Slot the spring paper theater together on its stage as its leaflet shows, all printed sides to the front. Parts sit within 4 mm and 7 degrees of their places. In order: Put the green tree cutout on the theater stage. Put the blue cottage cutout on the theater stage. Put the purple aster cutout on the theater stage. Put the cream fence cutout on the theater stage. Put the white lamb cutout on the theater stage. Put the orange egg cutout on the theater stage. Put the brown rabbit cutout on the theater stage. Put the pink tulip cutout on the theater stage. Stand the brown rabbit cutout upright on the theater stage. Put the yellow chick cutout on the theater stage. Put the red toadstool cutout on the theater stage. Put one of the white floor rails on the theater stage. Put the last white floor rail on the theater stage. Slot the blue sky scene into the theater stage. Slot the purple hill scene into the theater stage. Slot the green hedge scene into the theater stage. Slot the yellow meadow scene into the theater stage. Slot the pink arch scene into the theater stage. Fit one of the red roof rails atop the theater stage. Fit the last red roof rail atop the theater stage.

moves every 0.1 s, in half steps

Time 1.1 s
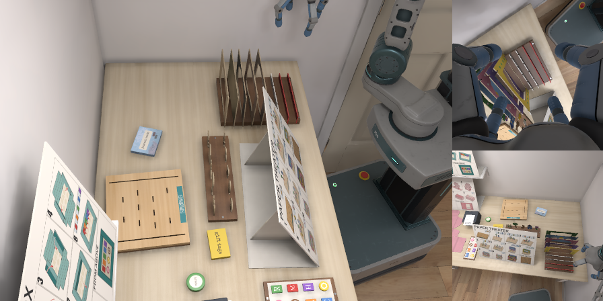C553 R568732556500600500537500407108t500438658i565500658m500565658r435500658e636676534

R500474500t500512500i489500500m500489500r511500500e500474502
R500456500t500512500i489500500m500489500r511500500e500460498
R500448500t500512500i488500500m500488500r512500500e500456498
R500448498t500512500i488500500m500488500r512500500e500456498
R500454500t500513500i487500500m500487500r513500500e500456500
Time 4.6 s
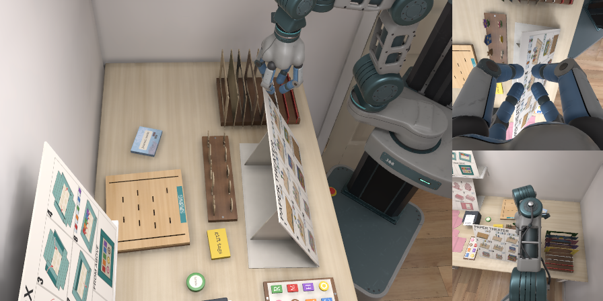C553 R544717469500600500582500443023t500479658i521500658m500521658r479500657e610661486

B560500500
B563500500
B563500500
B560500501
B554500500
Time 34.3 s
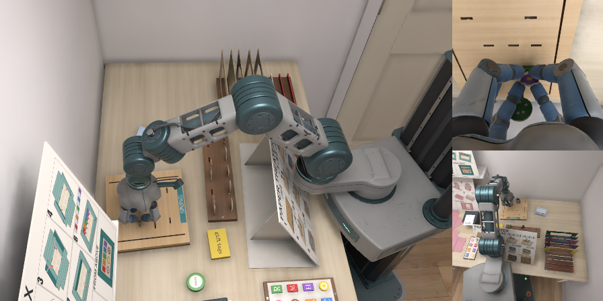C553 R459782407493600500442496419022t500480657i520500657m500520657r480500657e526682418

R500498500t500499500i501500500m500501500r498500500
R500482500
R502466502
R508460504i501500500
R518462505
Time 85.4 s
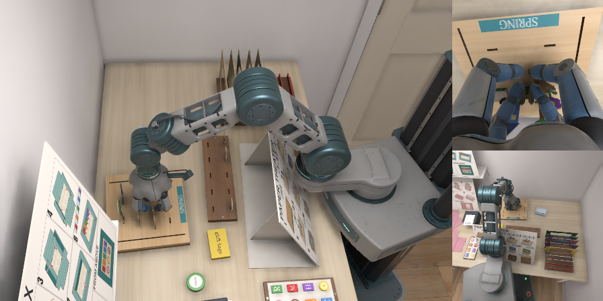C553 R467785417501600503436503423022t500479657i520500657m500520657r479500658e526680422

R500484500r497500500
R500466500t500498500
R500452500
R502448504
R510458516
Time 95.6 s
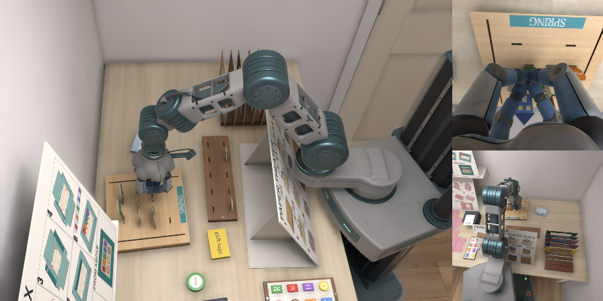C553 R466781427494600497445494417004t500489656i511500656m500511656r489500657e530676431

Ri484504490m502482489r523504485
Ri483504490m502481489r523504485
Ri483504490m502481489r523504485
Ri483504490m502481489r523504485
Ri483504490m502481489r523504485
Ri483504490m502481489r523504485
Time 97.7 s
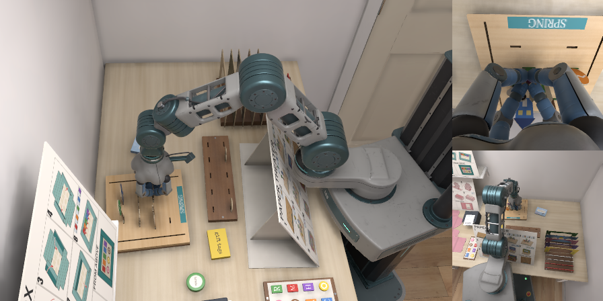C553 R466783426496600499444497417004t500489656i512500656m500511656r489500657e528678430

Rt501514492i483505490m502482489r523505485
Rt501514492i483505490m502482489r523505485
Rt501514492i483505490m502482489r523505485
Rt500509495i489503494m502488493r516503491
R500500500t500502499i497501499m500497499r504501498
Rt500498500i502500500m500502500r498500500
R500500500t500497500i503500500m500503500r497500500
Rt500495500i505500500m500505500r494500500
Rt500494500i506500500m500506500r493500499
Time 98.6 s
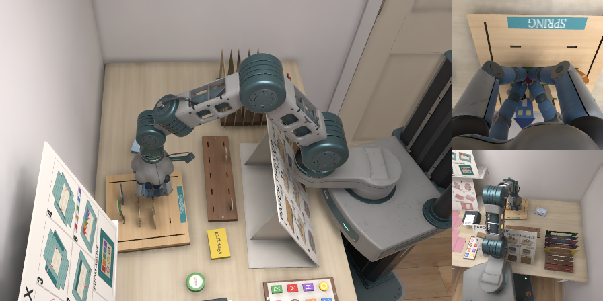C553 R466783426496600499444497417013t500484657i516500657m500516657r484500657e528678430

Rt500495500i506500500m500506500
Rt500497501i503500501m500503501r497500500
Rt500499501
R500494500
R500478500
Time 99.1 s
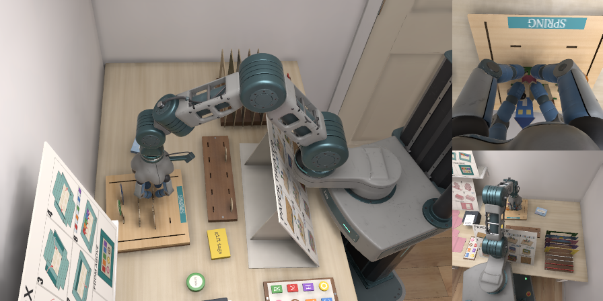C553 R466783426496600499444497417021t500480658i520500658m500520658r480500657e529678430

R500462498
R500450492
R500450484504500502500t500497500i503500500m500503500r497500500
R501464472512500508500
R505480462518500511500t500498500
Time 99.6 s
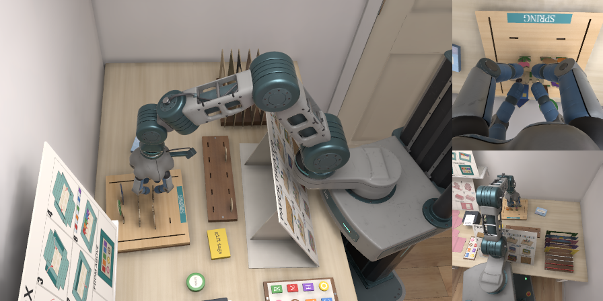C553 R466772423494600503444499417024t500478658i522500658m500521658r478500657e534673426

R507488460524500513500r499500500
R509490462524500513500
R509494462520500511500
R507500466514500510500
R503514476508500506500
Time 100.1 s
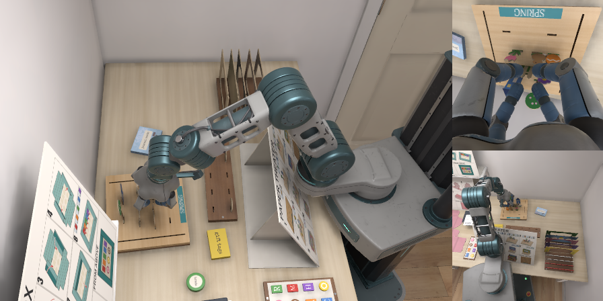C553 R468770413482596521443507418026t500478658i523500658m500523658r477500657e539671414

R502520490
R500514496
hold
hold
hold
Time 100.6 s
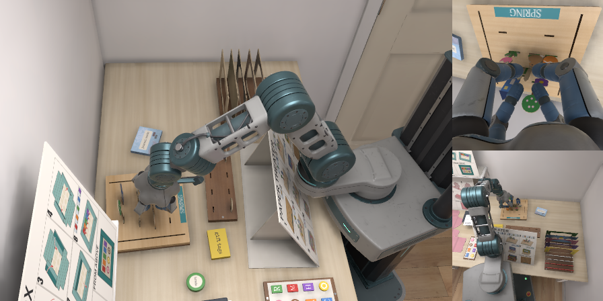C553 R468773412482596521443508418026t500478658i523500658m500523658r477500657e539672412

R500516500506500500500
R500532500510500500500
R500540496508500500500
R500540498
R502538500
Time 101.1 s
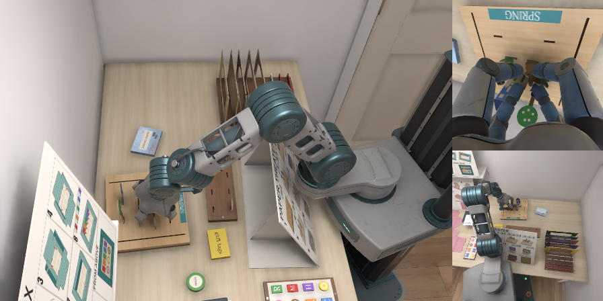C553 R468781412482595526443512419026t500478658i523500658m500523658r477500657e535676408

R502536500
R500530500
R500524500t500505500i494500500m500494500r505500500
R500514500
R500508500t500506500m500494500
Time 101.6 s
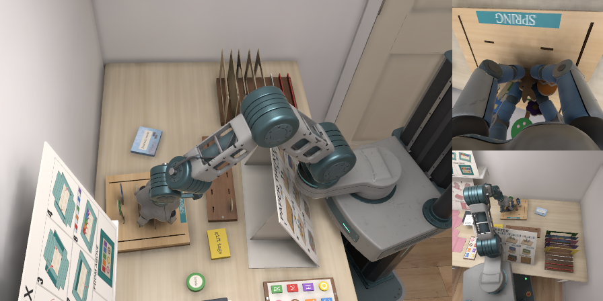C553 R468788412482595526443512419019t500481658i519500658m500519658r480500657e532678407

R500504500t500506500i494500500m500494500r505500500
Rt500506500i494500500m500494500r505500500
Rt500506500i494500500m500494500r505500500
Rm500499500r505500500
Rt500504497i493500496m500493496r506500497
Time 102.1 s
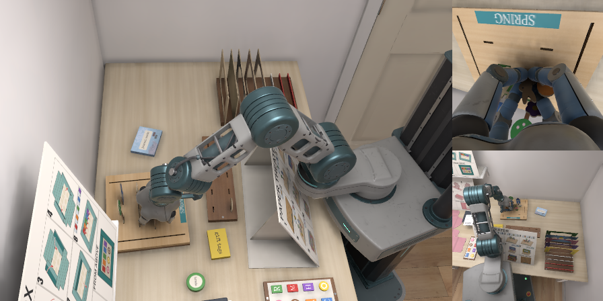C553 R468788412482595526443512419007t500488659i514500659m500514659r485500658e531679407

Rt500509494i485500491m500484491r514500492
Rt500514491i478500486m500476485r521500486
Ri478500486
Ri479500487
hold
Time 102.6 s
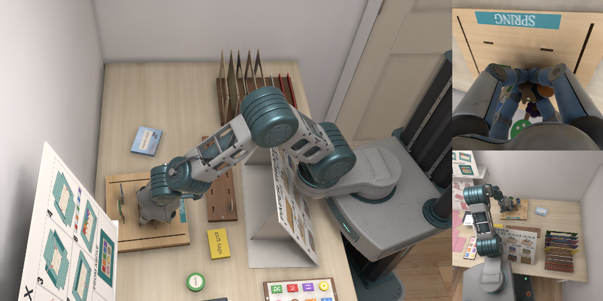C553 R468788412482595526443512419004t500489657i511500657m500512657r488500656e531679407

R498500504490500498500
R498500508480498497500
R500498512474498497500
R498498512472498497500
R498500512472498497500
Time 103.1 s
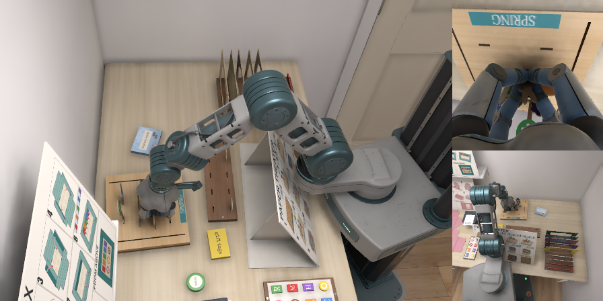C553 R468788413484598510444500417004t500489657i511500657m500512657r488500656e532676416

R498500512472500495500
R498504512474500497500
R498506510478500497500
R500508508482500497500
R498512508486500498500
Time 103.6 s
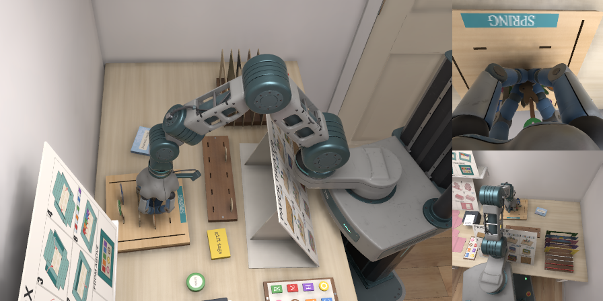C553 R468788415487599489444483419003t500489656i511500657m500512657r488500656e530676428

R498512508490500498500
R500500498504500500500
hold
hold
hold
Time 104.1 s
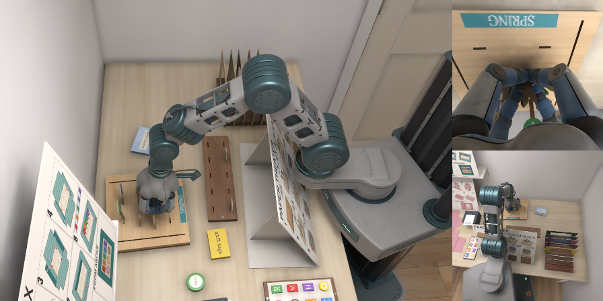C553 R468788415487599489444484418003t500489656i511500657m500512657r488500656e530676428

hold
hold
R498502502498500500500
R498500504494500500500
R498500506492500500500
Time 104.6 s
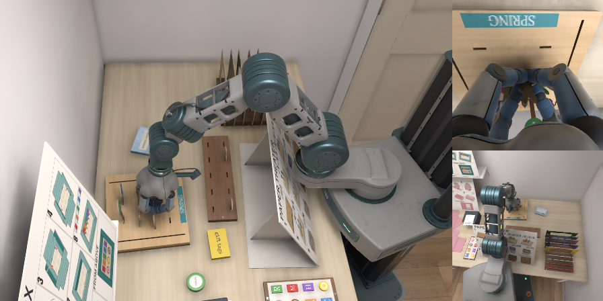C553 R468788415488598488444483419003t500489656i511500657m500512657r488500656e530676429

R498500504492500498500r518500490
R498502504
R498504502498500500500
hold
R500506500
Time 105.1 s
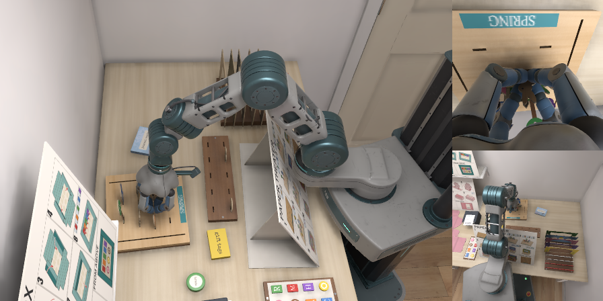C553 R468788415488598484444480420003t500489656i511500657m500512657r488500656e529677431

R498508500
R498508500
R498506500
R500506500
R498506500
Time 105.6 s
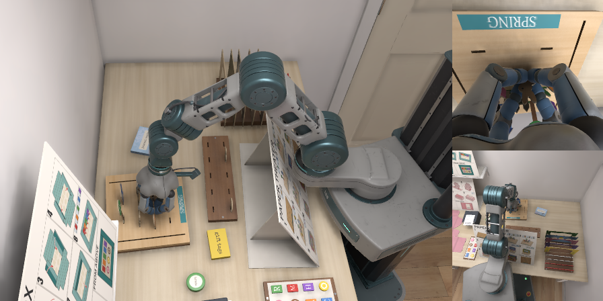C553 R468789415488598484444480420003t500489656i511500657m500512657r488500656e529677431

hold
hold
R500500500t500511494i482500489m501481488r516500490
R500498500t500505498i492500496m500492496r507500497
R498498500t500499500i501500500m500501500r499500500
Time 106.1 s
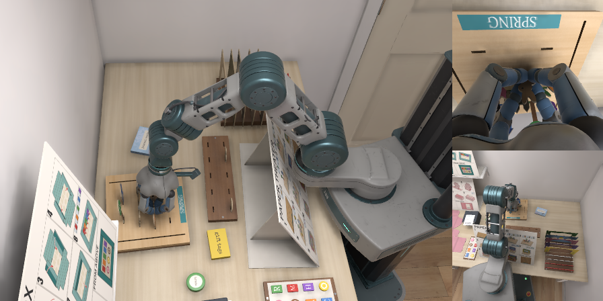C553 R468789416488598484444480420005t500489657i512500657m500512657r487500657e529677431

Rt500497500i503500500m500503500r497500500
Rt500496500i504500500m500504500r495500500
Rt500494500i506500500m500506500r494500500
Rt500494500i507500500m500506499r494500500
Ri504500500m500504500r497500500
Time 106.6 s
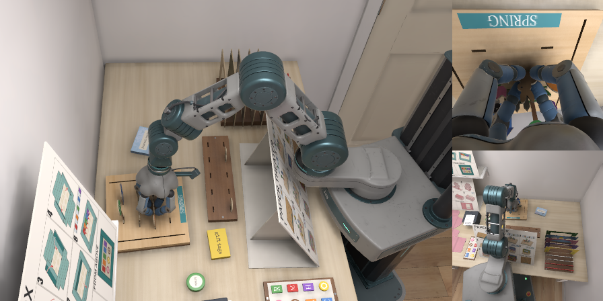C553 R468789416488598484444480420019t500481657i519500657m500519657r480500657e529677431

Rm500501500
hold
hold
R500482500t500496500i504500500m500504500r497500500
R500460500
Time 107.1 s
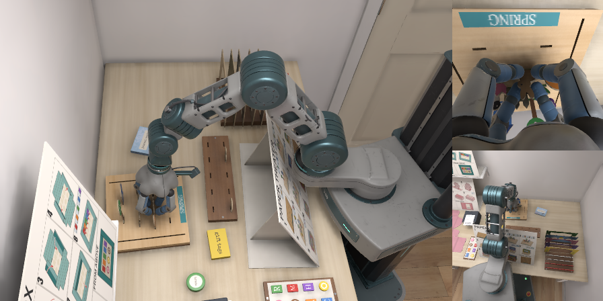C553 R467787415488598484444480420024t500478657i521500657m500521657r479500657e529677431

R502442500
R502436502
R508448510
R517464522
R533480539502502496500
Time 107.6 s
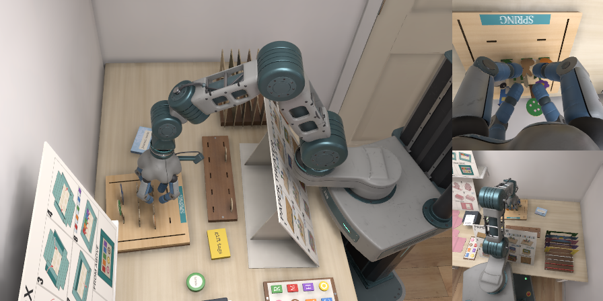C553 R470774419488598484444480420028t500476657i524500657m500524657r477500657e537671432

R548490557504502492500
R558498572508502490500
R566502582510504486500
R570504584512504484500
R570504584512504484500
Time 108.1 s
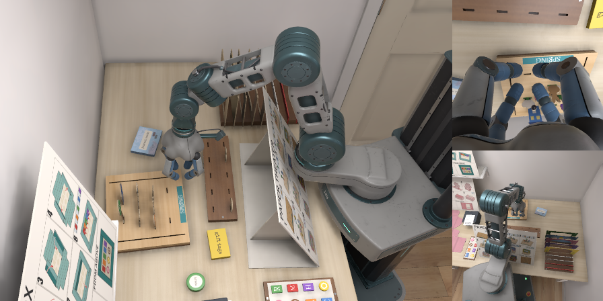C553 R485774437497600491440491420029t500476657i524500657m500524657r477500657e546667439

R570506586512504484500
R572506584512504484500
R568508580512504486500
R564508574510502488500
R558508564
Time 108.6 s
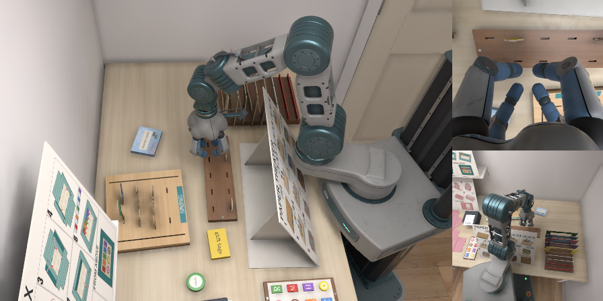C553 R506776460510600500438506422029t500476657i524500657m500524657r477500657e552664446

R549510551
R533516531
R516522514
R506516504
R502506502
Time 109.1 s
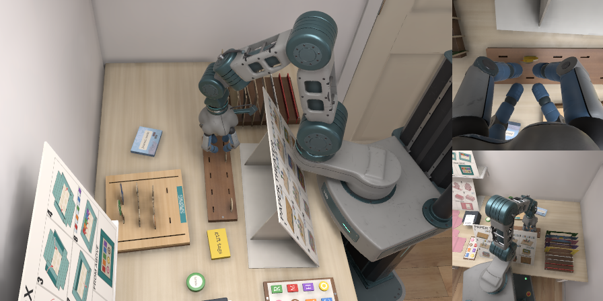C553 R512779466510599501438507422029t500476657i524500657m500524657r477500657e554664450

hold
R498500500
R500502500
R514514500500502500500
R526526501
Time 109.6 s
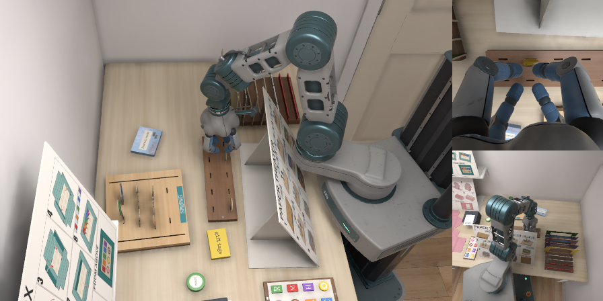C553 R514782466510599501437507423029t500476657i524500657m500524657r477500657e554664450

R524528501
R514524500
R506522500
R502520500502500500500t500504500i496500500m500495500r504500500
R502514500
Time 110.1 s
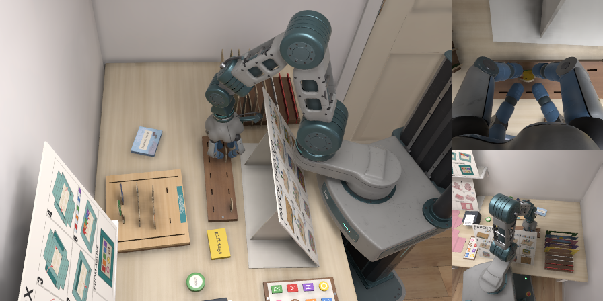C553 R516788467510599501437508423025t500478657i522500657m500522657r478500657e551665451

R500508500i496500500m500495500
R500504500t500504500i495500500m500495500r504500500
Rm500495500r504500500
Rt500504500i495500500m500495500
Rt500504500i495500500m500495500r504500500
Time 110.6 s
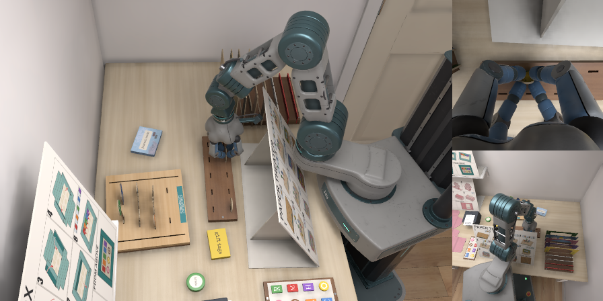C553 R516789467510599501437508423012t500483657i516500657m500515658r484500657e550666452

Rt500504500i495500500m500495500r504500500
Rt500504500i495500500m500495500r504500500
Rt500504501i501500500m500500499r504500501
Rt500503498i492500496m500492496r506500497
Rt500508494i484500490m500484490r514500491
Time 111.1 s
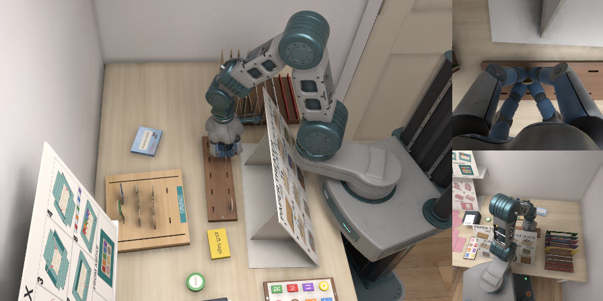C553 R516788467510599501437508423007t500487658i514500658m500513658r487500658e550666451

Rt500513491i476500485m500476485r521500485
Ri478500486m500478486r520500487
R500498500r518500489
R500486500i479500487m500479487
R498474500t500511494i479500488
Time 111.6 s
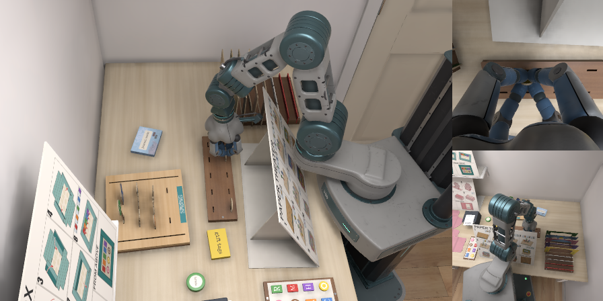C553 R516787466510599501437507423004t500488656i512500656m500511657r489500656e551665451

R488472488
R473478471
R459484447500498500500
R450486429498498502500
R446486417498498506500
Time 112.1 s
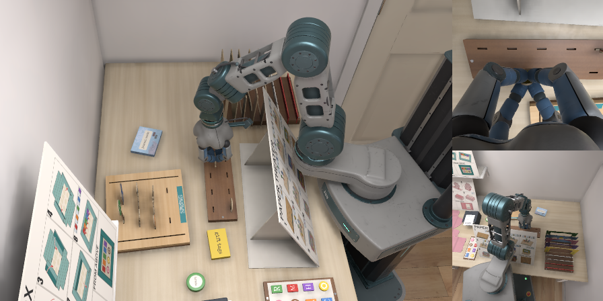C553 R507781454509600501438506422004t500488656i512500657m500511657r489500656e551665445

R441488412498496508500
R441488408500496508500
R441490406500496506500
R443490406498494506500
R443490408498496508500
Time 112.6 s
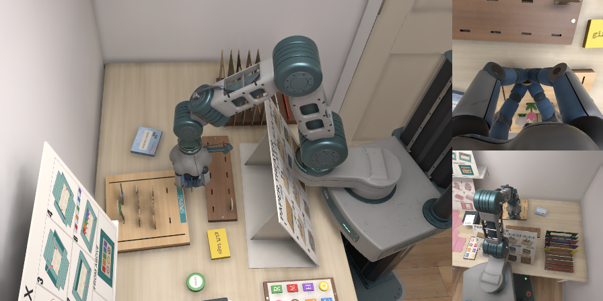C553 R491778430503600501441502420004t500488656i512500657m500511657r489500656e545667432

R446492413498496506500
R450494419498498504500
R456500433
R467504449500500502500
R479512469
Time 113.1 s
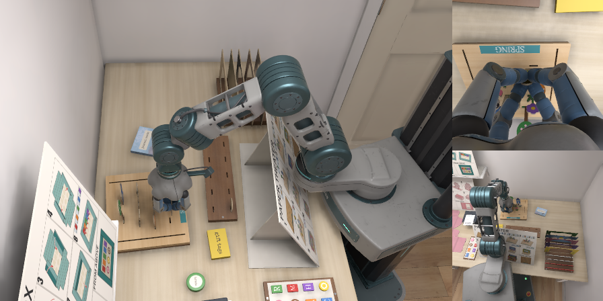C553 R480778412501600501442501419004t500488656i512500657m500511657r489500656e538671422

R490520486
R496516498
R500506500
hold
hold
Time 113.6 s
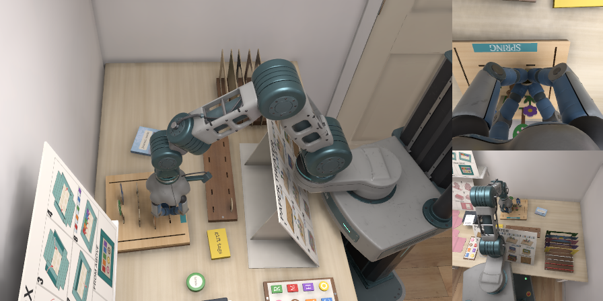C553 R479781411500600500442501419004t500488656i512500657m500511657r489500656e536673421

hold
R500504500496498500500
R502508500494498500500
R502510502494498498500
R500510500i479501487m501479487
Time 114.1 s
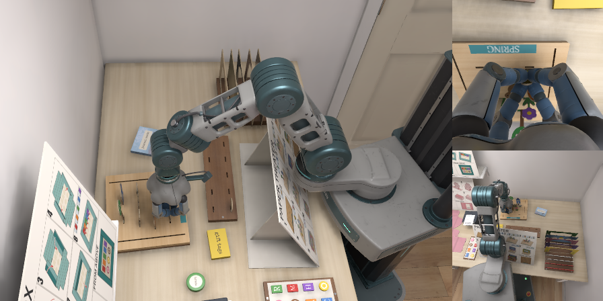C553 R479782411501600497443498418004t500488656i512500657m500511657r489500656e535673422

R500508500500500500500m501479487r518501489
R500506500i479501487m501479487r518501489
R500506500i479501487m501479487r518501489
R500506500m501479487r518501489
R500506500m501479487r518501489
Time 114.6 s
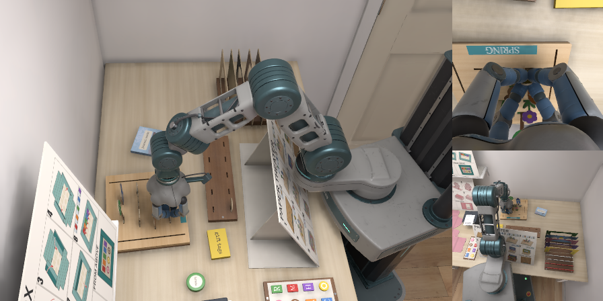C553 R479784411501600497443498418004t500488656i512500657m500511657r489500656e534674422

R500506500m501479487r518501489
R500506500m502479487r518501489
R500506500m502479487r518501489
R500506500m502479487r518501489
R500506500i479501486m502479487r518501489
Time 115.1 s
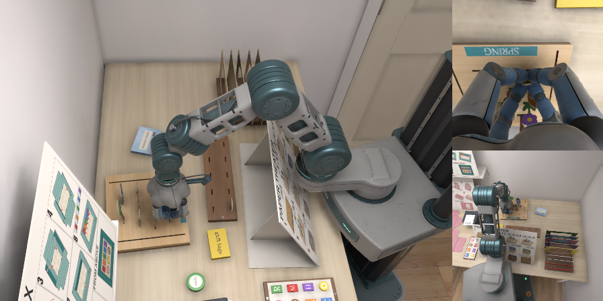C553 R479786411501600497443498418004t500488656i512500657m500511657r489500656e533674422

R500508500i479501486m502479487r518501489
R500508500i479501486m502479487r518501489
Ri479501487m502479487r518501489
R500502500i479501487m502479487r518501489
Ri479501487m502479487r518501489
Ri479501487m502479487r518501489
Rt500509496i483501490m502483491r514501492
R500500502t500503498i493500496m501493496r506500497
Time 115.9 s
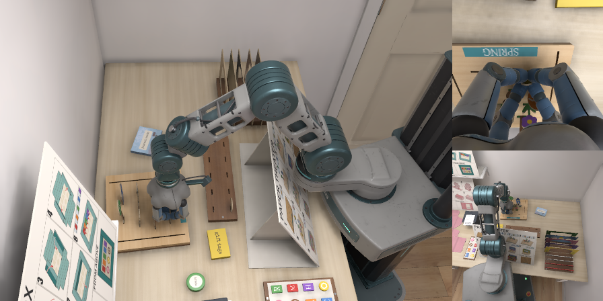C553 R479787411501600497443498418004t500488656i512500656m500511657r489500656e533675422

R500498502t500499500i501500500m500501500r499500500
Rt500497500i503500500m500503500r497500500
Rt500495500i504500500m500505500r495500500
Ri504500500
Ri503500500
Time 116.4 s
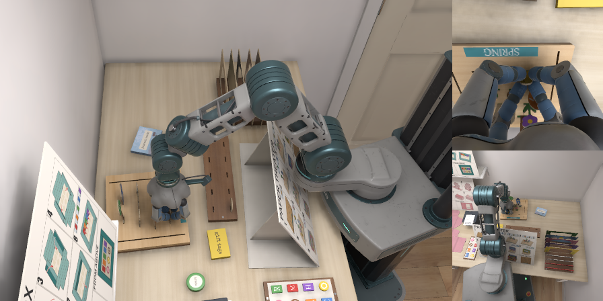C553 R479787411501600497443498418013t500483656i516500657m500515657r484500656e533675422

Ri503500500m500504500r497500500
Rt500498501i503500500m500504500r497500501
R500498498t500495501i505500500m500506500r494500501
R500484500
R502466500t500496501i504500501
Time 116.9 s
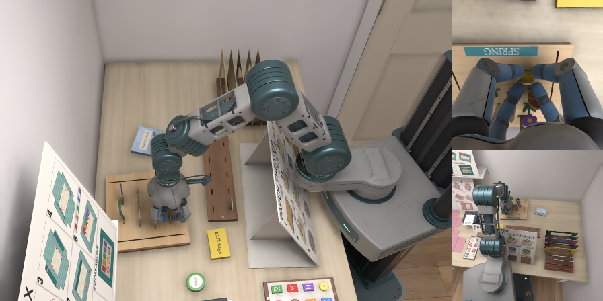C553 R479786411501600497443498418022t500479657i521500657m500521657r479500657e533674422

R510460504m500502500
R518462505
R538472511500502496500
R561480518502504492500
R581488526504506488500
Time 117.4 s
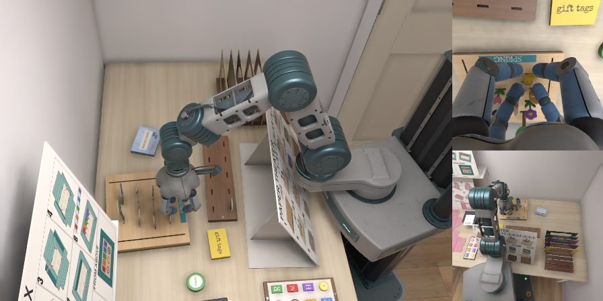C553 R487777413503600498441500419028t500477658i523500658m500523657r477500657e542668424

R593492527506506486500
R595496527506506486500
R589498526506506488500
R577502522504504490500
R563506518
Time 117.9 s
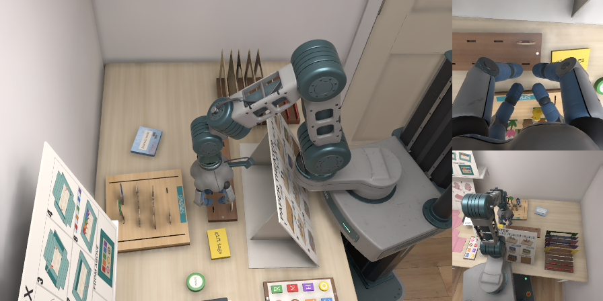C553 R511776420513599501438509422028t500477658i523500658m500523657r477500657e556663427

R540516513
R520522505
R506516502
hold
hold
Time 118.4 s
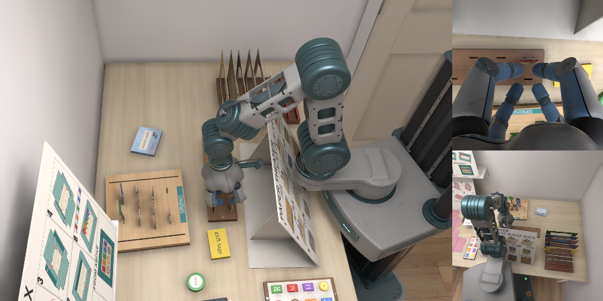C553 R516779422514599501438510422028t500477658i523500658m500523657r477500657e557663427

R500500500
R500502500
R512514500
R526528501
R524530501
